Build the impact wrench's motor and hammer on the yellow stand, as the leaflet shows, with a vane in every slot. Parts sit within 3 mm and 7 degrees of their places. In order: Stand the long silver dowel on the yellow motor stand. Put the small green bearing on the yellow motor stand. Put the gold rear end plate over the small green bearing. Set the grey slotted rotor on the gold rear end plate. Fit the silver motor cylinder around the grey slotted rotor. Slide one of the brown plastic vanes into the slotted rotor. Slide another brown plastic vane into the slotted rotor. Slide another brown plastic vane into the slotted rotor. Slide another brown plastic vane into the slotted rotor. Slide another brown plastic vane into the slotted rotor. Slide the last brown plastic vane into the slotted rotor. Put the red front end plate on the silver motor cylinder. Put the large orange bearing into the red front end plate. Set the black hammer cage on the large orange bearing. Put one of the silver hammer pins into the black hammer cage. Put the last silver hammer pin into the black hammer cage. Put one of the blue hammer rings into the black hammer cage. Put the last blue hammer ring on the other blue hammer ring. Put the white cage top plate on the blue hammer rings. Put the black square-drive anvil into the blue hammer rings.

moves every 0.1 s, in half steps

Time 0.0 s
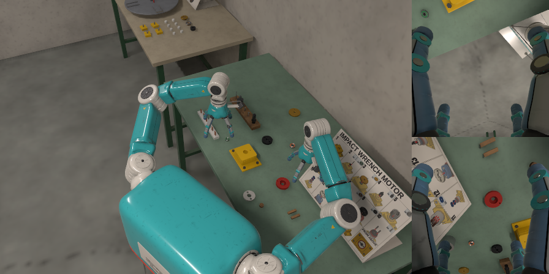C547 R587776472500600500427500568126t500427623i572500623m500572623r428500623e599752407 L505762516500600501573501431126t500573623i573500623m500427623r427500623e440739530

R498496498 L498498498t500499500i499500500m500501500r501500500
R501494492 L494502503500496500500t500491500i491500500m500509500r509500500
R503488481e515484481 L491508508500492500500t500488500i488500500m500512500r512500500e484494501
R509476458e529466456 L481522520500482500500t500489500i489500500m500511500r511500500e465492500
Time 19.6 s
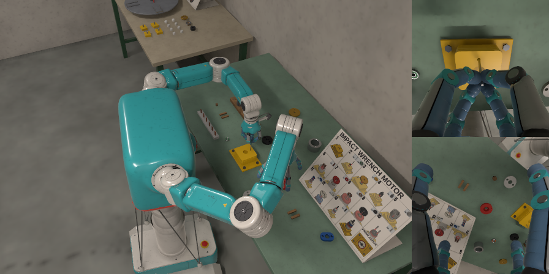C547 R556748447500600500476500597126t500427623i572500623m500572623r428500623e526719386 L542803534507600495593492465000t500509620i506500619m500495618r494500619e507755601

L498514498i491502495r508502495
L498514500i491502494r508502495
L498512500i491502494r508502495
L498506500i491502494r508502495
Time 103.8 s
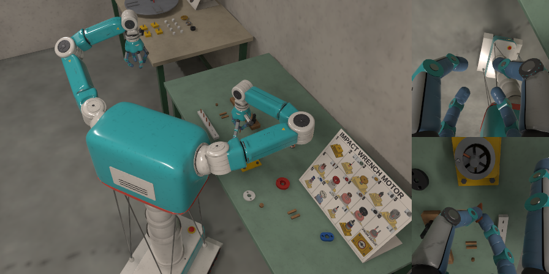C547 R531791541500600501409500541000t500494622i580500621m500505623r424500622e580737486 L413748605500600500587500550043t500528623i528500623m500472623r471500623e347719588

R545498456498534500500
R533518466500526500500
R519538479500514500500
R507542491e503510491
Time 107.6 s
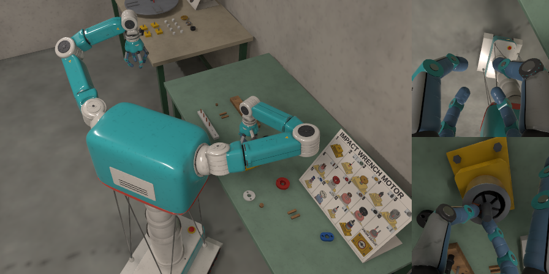C547 R538805533501600499418501558010t500489623i588500615m500512623r413500616e583741477 L413748605500600500587500550043t500528623i528500623m500472623r471500623e348720588

R498490500i508500493
R498478498r495500496
R498462500500498500500i508500493r497500498
R495446505500496500500
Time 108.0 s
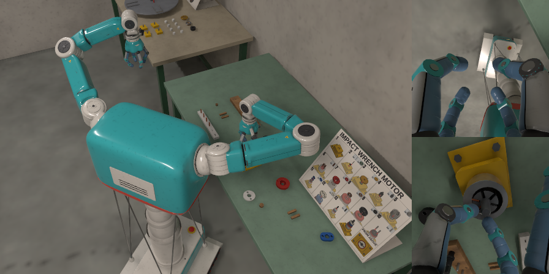C547 R538801533501600499418501557011t500488623i592500612m500512623r405500609e582740477 L413748605500600500587500550043t500528623i528500623m500472623r471500623e348720588

R484448515500490500500i506500495
R471462529500480500500i503500497
R459482546500472500500i503500497
R449500557500466500500i502500498
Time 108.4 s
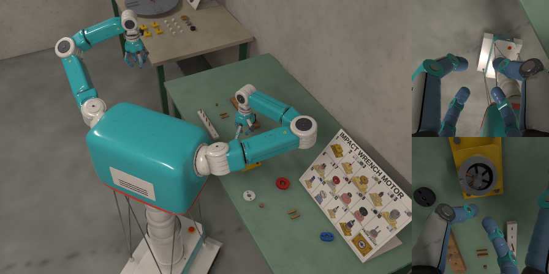C547 R534794538501600499412501548011t500488623i594500610m500512623r404500609e580738486 L413748605500600500587500550043t500528623i528500623m500472623r471500623e348720588

R439510567500458500500i503500497
R428516579500452500500e454518607
R424522586500448500500e447518605
R424524586500446502500
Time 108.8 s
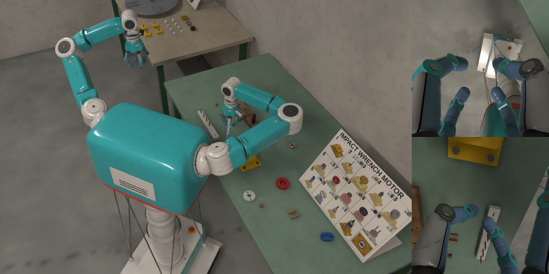C547 R518798556501600499401501513011t500488623i593500611m500512623r404500609e571742508 L413748605500600500587500550043t500528623i528500623m500472623r471500623e348720588

R425526582500446502500
R426528580502450502500
R433528572504456501500
R445528560502462502500
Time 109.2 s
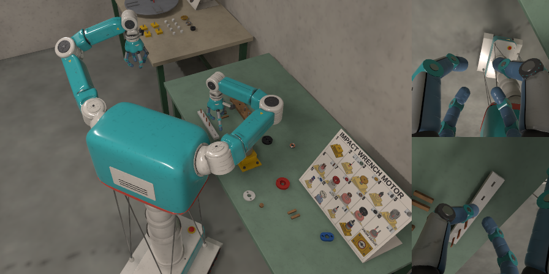C547 R502805573500600499403500475011t500488623i593500611m500512623r404500609e556748525 L413748605500600500587500550043t500528623i528500623m500472623r471500623e348720588

R459532546502470500500
R473540529502480500500
R484540515502490500500
R495530505
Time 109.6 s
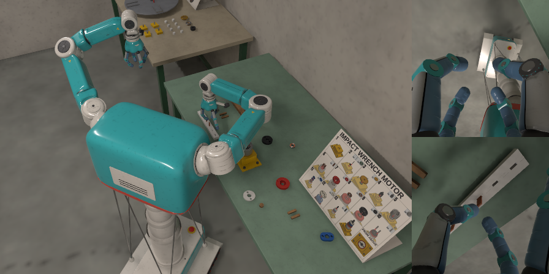C547 R495813581500600500409500460011t500488623i593500611m500512623r404500609e547754531 L413748605500600500587500550043t500528623i528500623m500472623r471500623e348720588

R498516500
R498504498500500502500
hold
hold
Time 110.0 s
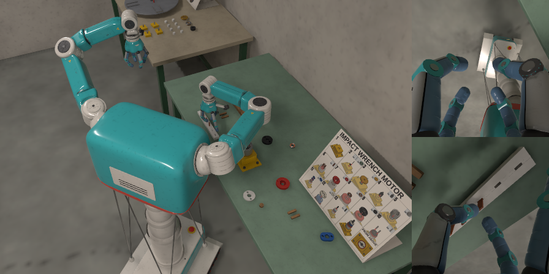C547 R495816581500600500409500459011t500488623i593500611m500512623r404500609e547755531 L413748605500600500587500550043t500528623i528500623m500472623r471500623e348720588

R500508498t500498501m500502500
R500522498500498498500
R500524498e498506500
R500518498t500499500
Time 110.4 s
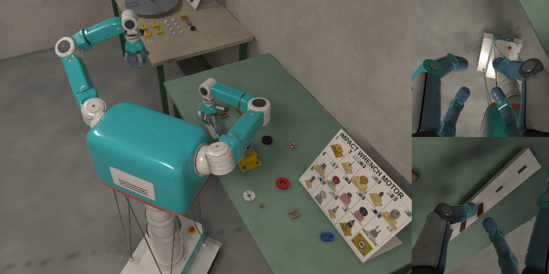C547 R495820581500600500409500458014t500486623i593500611m500514623r404500609e547757531 L413748605500600500587500550043t500528623i528500623m500472623r471500623e348720588

R500508498
hold
hold
hold
Rt500505500i503500497m500495500
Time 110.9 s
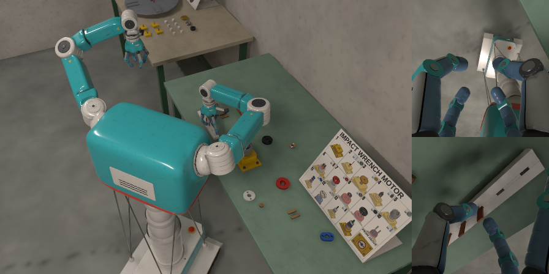C547 R495822581500600500409500458014t500486623i593500611m500514623r404500609e547757531 L413748605500600500587500550043t500528623i528500623m500472623r471500623e348720588

hold
Rt500505500m500494500
Rt500505500i503500497m500494500
Rt500505500m500494500
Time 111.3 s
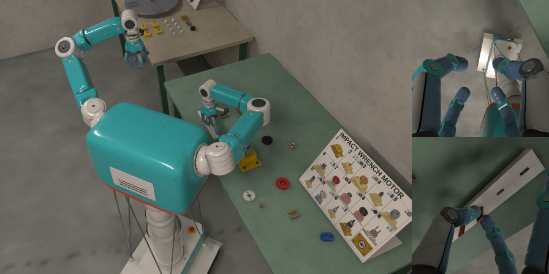C547 R495822581500600500409500458002t500492624i593500611m500508624r404500609e547757531 L413748605500600500587500550043t500528623i528500623m500472623r471500623e348720588

Rt500505500m500494500
Rt500503498i503500497m500495497
Rt500506496i501500499m500490493r502500502
R500490500t500509493i498500501m500485489r505500504
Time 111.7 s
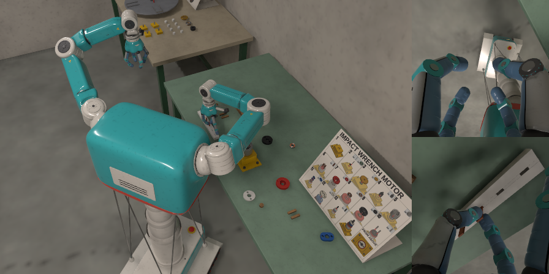C547 R495821581500600500409500458000t500494623i592500612m500506623r404500609e547757531 L413748605500600500587500550043t500528623i528500623m500472623r471500623e348720588

R500478500i496500503m500486491r506500505
R500462498i496500503r505500504
R499448496t500509495i497500502r505500504
R507446491r505500504
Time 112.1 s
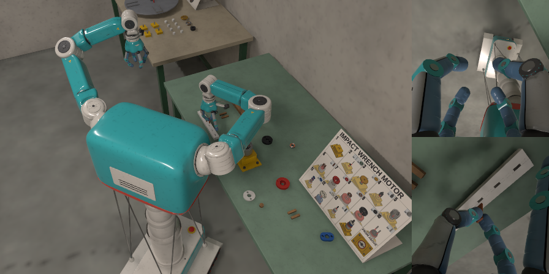C547 R495813580500600500409500458000t500494623i584500618m500505623r411500614e547754531 L413748605500600500587500550043t500528623i528500623m500472623r471500623e348720588

R515454479r506500504
R530460462
R545464444
R557462429i502500499r503500502
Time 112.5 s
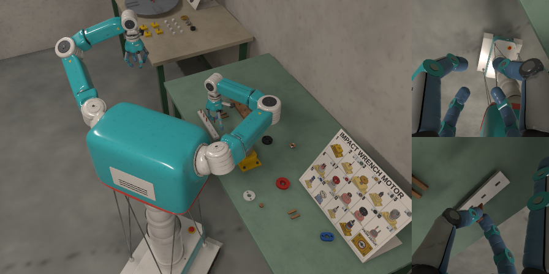C547 R503806571500600500409500458000t500494623i583500619m500505623r416500618e556749525 L413748605500600500587500550043t500528623i528500623m500472623r471500623e348720588

R565458418r504500502
R568458413e571468415 Le500500500
R570456413e565464408
R567456415r503500501
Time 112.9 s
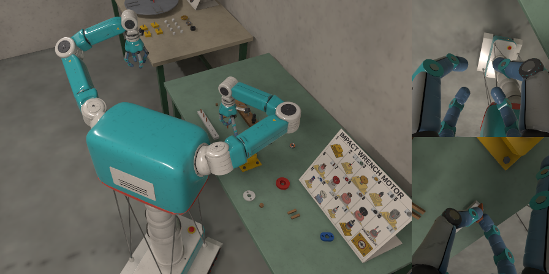C547 R518797553501600500409501459000t500494623i584500618m500505623r420500620e571743508 L413748605500600500587500550043t500528623i528500623m500472623r471500623e348720588

R565458418
R558464427m500487493r504500502
R549470441
R540484450
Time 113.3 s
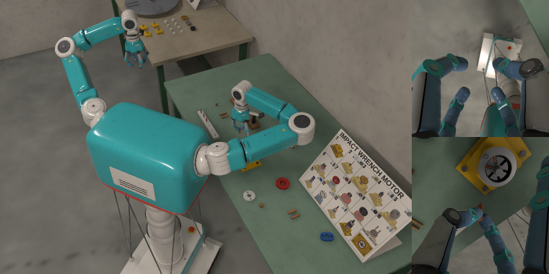C547 R531790539501600500409501459000t500494623i584500618m500505623r424500622e580738488 L413748605500600500587500550043t500528623i528500623m500472623r471500623e348720588

R535500455
R527518467
R515536481
R505540493
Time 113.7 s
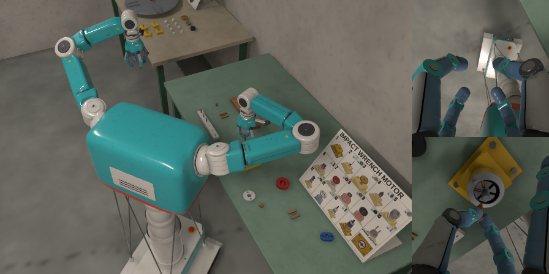C547 R535795533500600500409500459000t500494623i584500618m500505623r424500622e582739478 L413748605500600500587500550043t500528623i528500623m500472623r471500623e348720588

R502530498
R500514498
hold
R498498500
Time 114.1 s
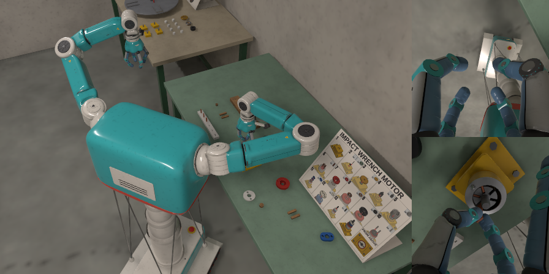C547 R536799533500600500409500459000t500494623i584500618m500505623r424500622e582741478 L413748605500600500587500550043t500528623i528500623m500472623r471500623e348720588

hold
hold
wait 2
R500496500498500498500
R500498500
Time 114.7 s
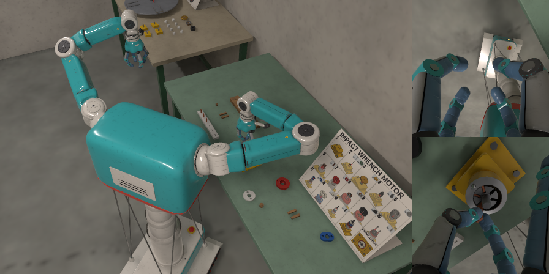C547 R536800533501600499409500458000t500494623i584500618m500505623r424500622e582741479 L413748605500600500587500550043t500528623i528500623m500472623r471500623e348720588

R500498500498498498500
R500498500497498496500
R498500500
hold
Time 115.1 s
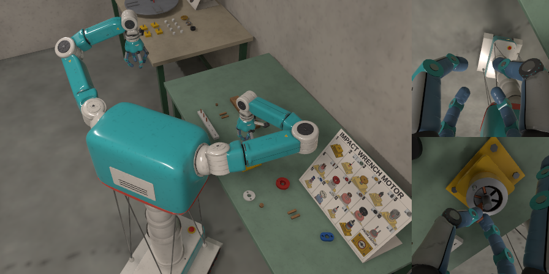C547 R536800534503600497409501458000t500494623i584500618m500505623r424500622e582741481 L413748605500600500587500550043t500528623i528500623m500472623r471500623e348720588

R498502498
R497502496
R497502496
R500502498498500500500
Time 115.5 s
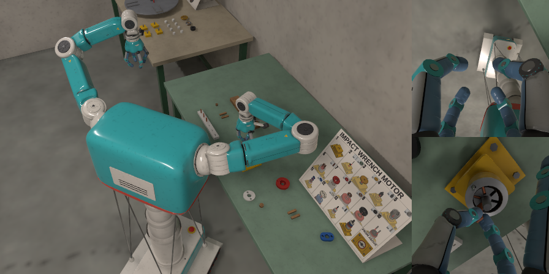C547 R535801534503600497409501458000t500494623i584500618m500505623r424500622e582742481 L413748605500600500587500550043t500528623i528500623m500472623r471500623e348720588

R500504498
R500508498
R500512498
R502514498
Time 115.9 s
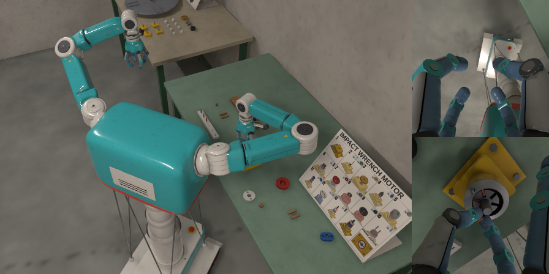C547 R535804533503600496409501458000t500494623i584500618m500505623r424500622e582743481 L413748605500600500587500550043t500528623i528500623m500472623r471500623e348720588

R500510498
R500504498
hold
hold
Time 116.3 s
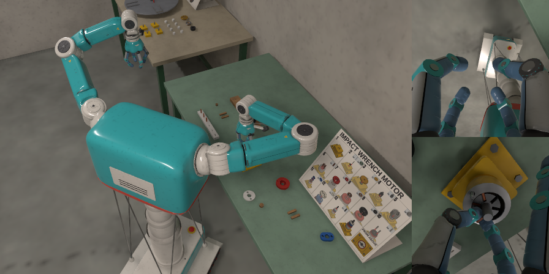C547 R536805533503600496409501458000t500494623i584500618m500505623r424500622e582744481 L413748605500600500587500550043t500528623i528500623m500472623r471500623e348720588

hold
Rt500505498m500493496
Rt500501500m500499500
Rt500499500m500502500
